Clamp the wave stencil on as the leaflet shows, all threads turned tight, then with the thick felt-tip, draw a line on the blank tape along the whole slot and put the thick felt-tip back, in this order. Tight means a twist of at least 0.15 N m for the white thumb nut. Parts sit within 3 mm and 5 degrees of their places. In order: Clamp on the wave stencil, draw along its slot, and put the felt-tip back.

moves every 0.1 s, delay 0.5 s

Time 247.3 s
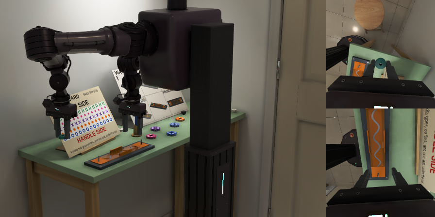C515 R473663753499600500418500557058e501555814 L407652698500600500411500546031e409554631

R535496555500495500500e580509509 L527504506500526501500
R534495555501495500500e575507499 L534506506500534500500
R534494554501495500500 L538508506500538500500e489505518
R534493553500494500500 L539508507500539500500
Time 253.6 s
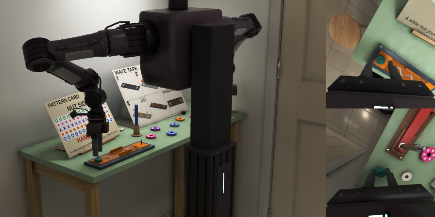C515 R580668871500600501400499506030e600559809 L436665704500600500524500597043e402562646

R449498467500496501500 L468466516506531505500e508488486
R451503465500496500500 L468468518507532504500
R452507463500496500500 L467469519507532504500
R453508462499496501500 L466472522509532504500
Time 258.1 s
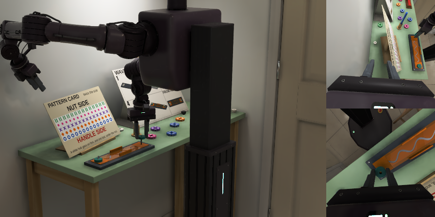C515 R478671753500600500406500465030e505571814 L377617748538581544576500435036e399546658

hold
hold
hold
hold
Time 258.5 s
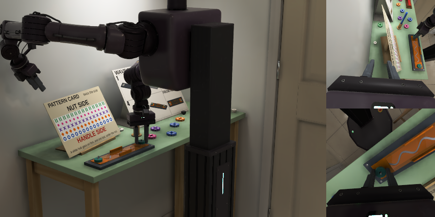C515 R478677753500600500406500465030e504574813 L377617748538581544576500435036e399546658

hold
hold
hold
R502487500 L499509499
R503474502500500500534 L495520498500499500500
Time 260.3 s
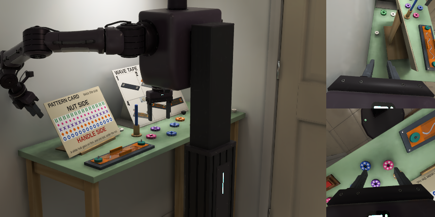C515 R500660793499600500412499453077e554556829 L373648747538581545578499437036e398559665

R536493548500494500500 L510519512
R538492546501494500500 L512514514
R540492544501494500500 L513510515
R543491541501494500500 L513507516
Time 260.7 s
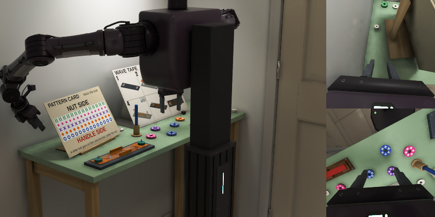C515 R513657816500600500416500446077e579556823 L374662749537581546577500437036e398566670

R544490538501493500500 L513506517
R546490536500493499500 L514504518
R547490534500494499500 L514503517
R548491534501494500500 L514503517
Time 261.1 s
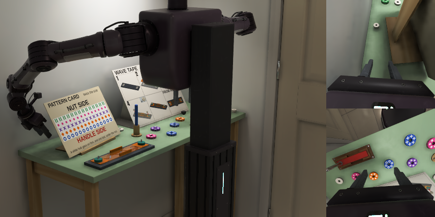C515 R530654837499600500421499439077e595558813 L379669755537581546578500437059e399571674

R547492532501494500500 L514504517
R543495530501494499500 L514504517
R539498528500495499500 L513503517
R537501528500496499500 L512503516
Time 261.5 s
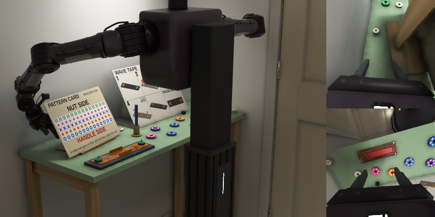C515 R551650854499600499427499432077e602560806 L385672764537581546578500437066e400573679

R536505527501497500500 L510503513
R534512525501498500500 L506501506
R530519522501498499500 L502499500
R521525517501498499500
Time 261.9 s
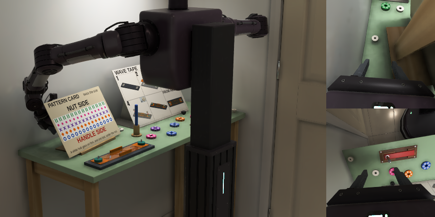C515 R571648868499600499433499426077e603559805 L391673772537581546578500437066e401575684

R514530511
R508532506
R504531503
R502525500
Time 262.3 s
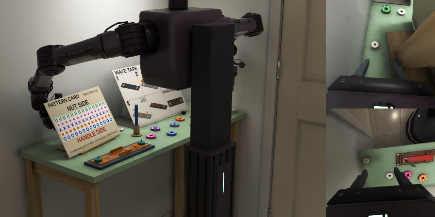C515 R586654880499600499436499423077e597558812 L394674776537581546578500437066e402576687

R501518498
R500509498
R500502499
R499499499
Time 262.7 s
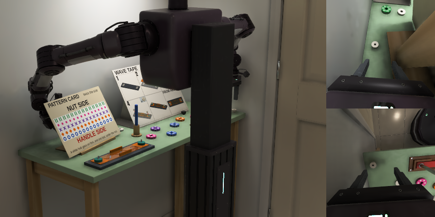C515 R590668884500600499437500422077e588561818 L394674776537581546578500437066e402576687

hold
hold
hold
hold
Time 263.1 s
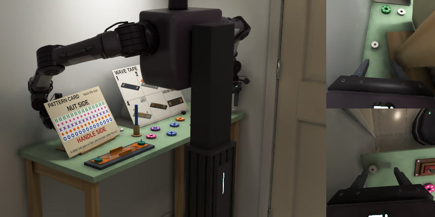C515 R590674884500600500437500422077e585563819 L394674776537581546578500437066e402576687

hold
R499498497 L499500497
hold
R499498497
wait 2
R501499499
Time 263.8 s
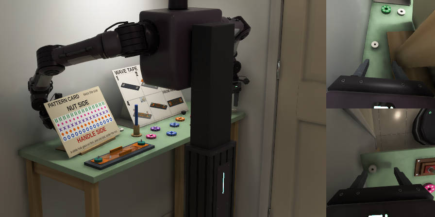C515 R590674884500600500437500422077e586563819 L394674776537581546578500437066e402576687

R502501500 L502501504
R504504501 L504502509
R504506500 L506503511
R503506499 L506503510
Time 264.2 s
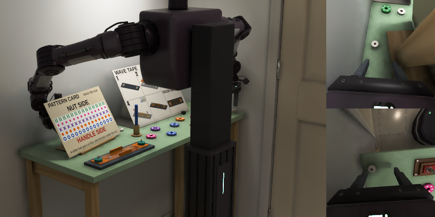C515 R590674884500600500437500422077e586563819 L394675775537581546578500437066e402577687

R501507499 L506502510
R500507499 L506502509
R500506498 L507503509
R500506498 L508502509
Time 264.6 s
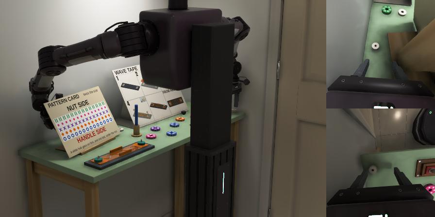C515 R591676885500600500437500423077e584564820 L395676779537581546578500437066e403578690

L509501508
L507501507
L507500507
L507499507
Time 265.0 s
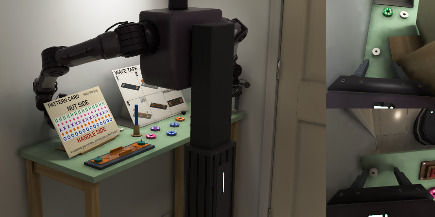C515 R591679885500600500437500422077e582567820 L398677784537581546578500437066e405579694

L507499507
L507499506
L504499503
hold
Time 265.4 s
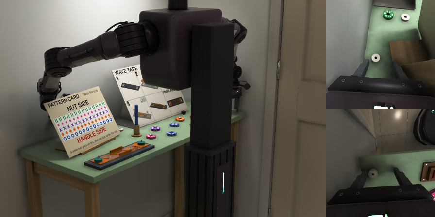C515 R591681885500600500437500422077e582567821 L401678788537581546578500437066e407580698

hold
L501499499
R500499498500500500494 L502499500500500500494
hold
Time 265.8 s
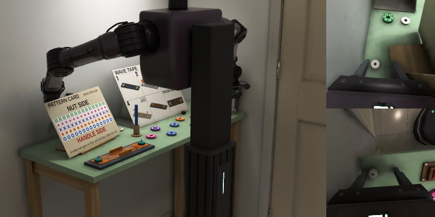C515 R591681885500600500437500422077e582567821 L404678791537581546578500437066e408581700

hold
hold
L501499498500500500494
hold
L500499498500500500494
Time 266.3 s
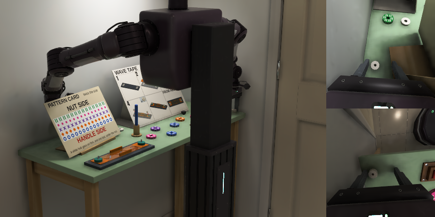C515 R591681885500600500437500422077e582567821 L404678792537581546578500437066e408581700

hold
R500498498500500500494 L501499499500500500494
R500498498500500500494
R500499498500500500494 L500499499500500500493
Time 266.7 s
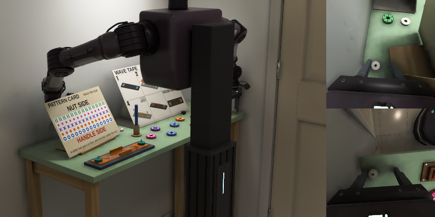C515 R591681885500600500437500422077e582567821 L404678792537581545578500437054e408581700

R500499498500500500494 L500499498
R500498499500500500494
R500498499500500500494
R499499498500500500494
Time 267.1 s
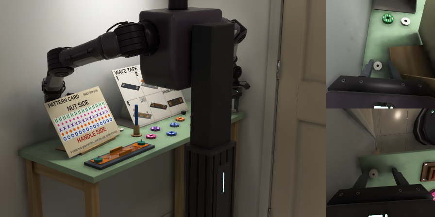C515 R591681885500600500437500422065e582567821 L404678792537581545578500437042e408581700

R500499498501500500494
R500498498501500500494
R500498498500500500494
R500498498500500500494
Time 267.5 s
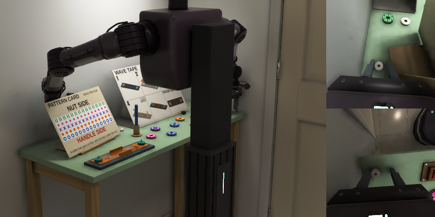C515 R591681885500600499437500422053e581568821 L404678791537581545578500437035e408581700

R500499498500500500494
hold
L501501499
L501502499
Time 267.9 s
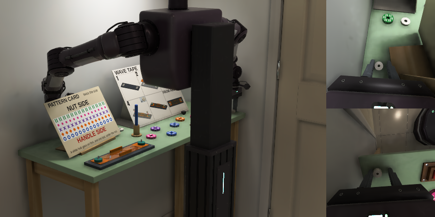C515 R591681885500600500437500422041e582567821 L404678791537581545578500437035e408581700

L500502498
L500502498
hold
hold
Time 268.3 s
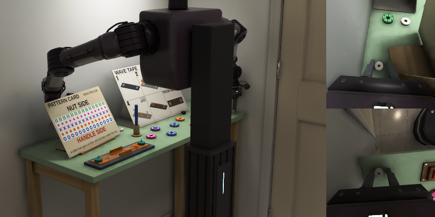C515 R591681885500600500437500422035e582567821 L404678792537581545578500437035e408581701

R500498498500500500494 L500499498501500500494
hold
hold
hold
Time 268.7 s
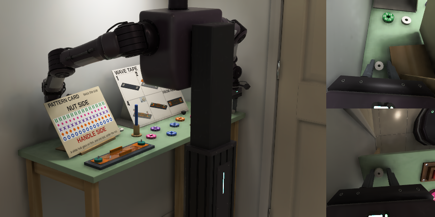C515 R591681885500600500437500422035e582567821 L404680792537581545578500437035e409581701

R500499499500500500494 L501499499500500500494
hold
R500499498500500500494 L501499498500500500494
L500499498
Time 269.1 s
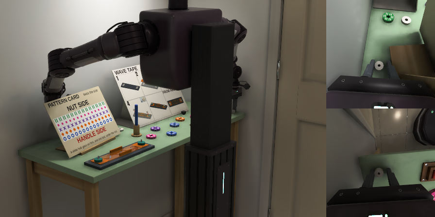C515 R591681885500600500437500422029e582567821 L404679791537581546578500437029e409581701

R500499498501500500494 L500499499500500500494
hold
hold
hold
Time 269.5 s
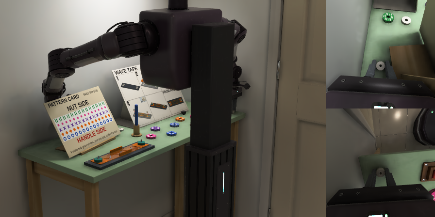C515 R591681885500600499437500422024e581568821 L404679792537581546578500437025e409581701

R498491497 L498495495
R496482495 L495491491
R493471493500499500500 L491492486
R489463490 L489495483
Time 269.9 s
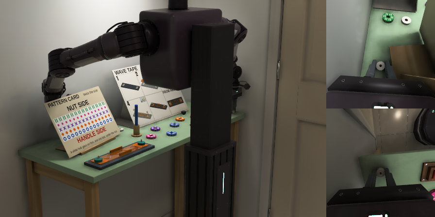C515 R591681885500600500437500422024e582567821 L404679792537581545578500437025e409581701

R484458487499497500500 L488496482
R481458485499495500500 L488496481
R475461480499492500500 L489496480
R469466475499488500500 L488495478
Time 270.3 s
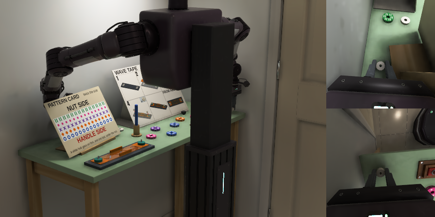C515 R590674884500600500437500422024e587563818 L402677789537581546578500437025e407580698

R462474469500483500500e513501487 L486493474
R457482464500479501500e509505490 L483493471
R456489462499477500500 L480493468
R455494462499475500500 L477491466
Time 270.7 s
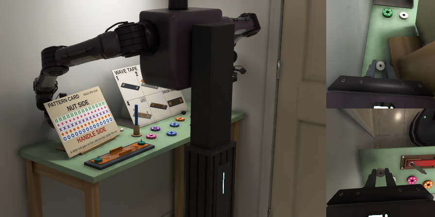C515 R581656877500600500444500417024e598558810 L396676781537581546578500437025e404578691

R455501462499473500500 L475491464
R454504463500472501500 L476491464
R454507463500471501500 L476491464
R454508463499470501500 L477490463
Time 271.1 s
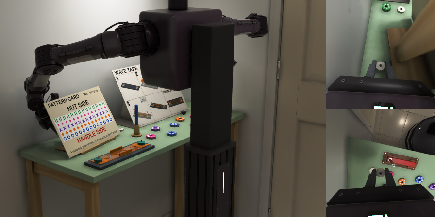C515 R563647863500600501471501404024e604559805 L389673769537581546578500437025e401574682

R455508462499470500500 L477490461
R456507462500471500500 L478489460
R458506460500471501500 L488489457500499500500
R460506457500471501500e467499522 L501489456500498500500
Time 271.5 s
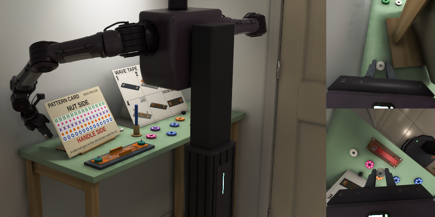C515 R542649847500600501515501401024e601558808 L377669753537581546578500437025e399570674

R463506455500471500500e460499523 L521490458500497500500
R465505454500472500500e458500522 L538492463500497499500
R466504453500472501500e453500519 L546493467500496499500
R467504453500471500500e447503517 L548493472500496500500
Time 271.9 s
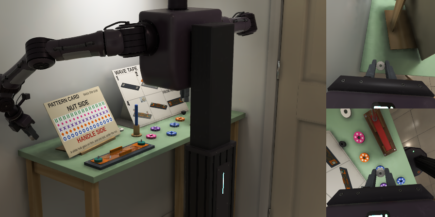C515 R522653830500600500557500418024e590558817 L368665735537581546578500437025e399566664

R467505454500472500500e442505513 L551495481500494500500
R467506453499472500500e439506508 L553496491500490499500
R468505455499473500500e439505503 L551498508500487499500
R471504458500475500500e441506497 L548499523500485500500
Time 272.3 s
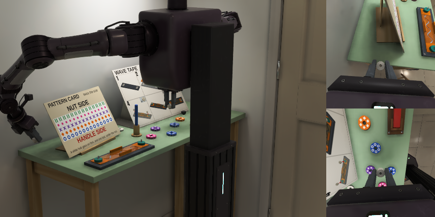C515 R505655810500600500587500451024e572558826 L382661718534581548581500442025e405562639

R478503468500481501500e456505494 L544500533500483500500
R486502479499487501500 L541501538501482500500
R494501490 L540501538501482500500
R500500498500499500500 L537501536500484500500
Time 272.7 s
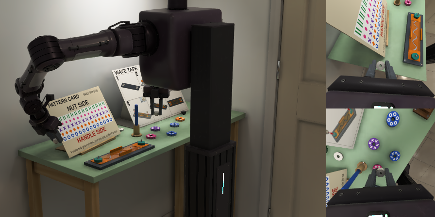C515 R490658789500600500600500493024e544560829 L404659715527581552589500454025e415560623

L528500527500488500500
L518500517500492500500
R501499499 L509500508500496500500
hold
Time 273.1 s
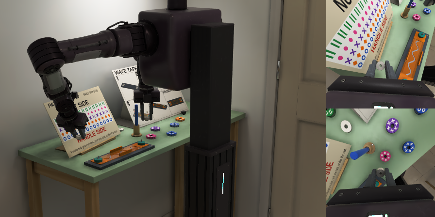C515 R482659779500600500599500514024e531562827 L423660730512581558598500480025e412563627

L501499500501500501500
hold
L502500499500500500500
hold
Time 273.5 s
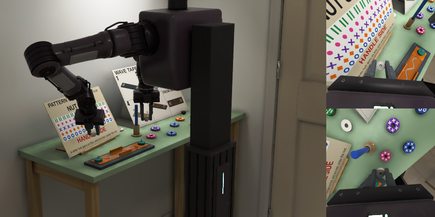C515 R483659779500600500599500514024e530562827 L431661739504581558600499493025e407567635

L501499500
R501500501
R502501502
hold
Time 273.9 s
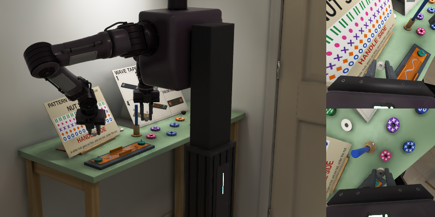C515 R483659779500600500599500514024e530562827 L431661739504581559600500494025e408567635

hold
hold
B497501503
B487504516
B473507533
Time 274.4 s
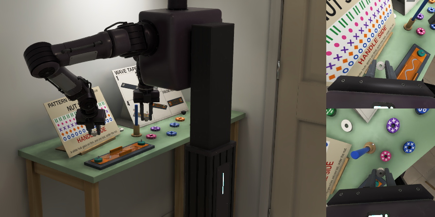C515 R483659779500600500599500514024e531562827 L431660739504581559600500494025e408567635

B462509545
B460510547
B467509539
B482505521
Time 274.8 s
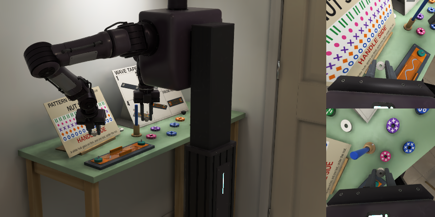C515 R483659779500600500599500514024e531562827 L431660739504581559600500494025e408567634

hold
hold
hold
hold
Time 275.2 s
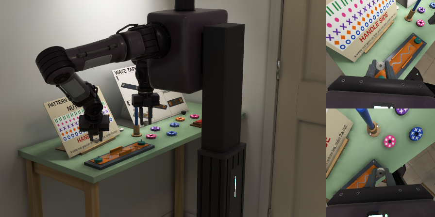C515 R483658757500600500596500528024e522562812 L438660710495580559600500508025e431567602

hold
hold
L501500499
hold
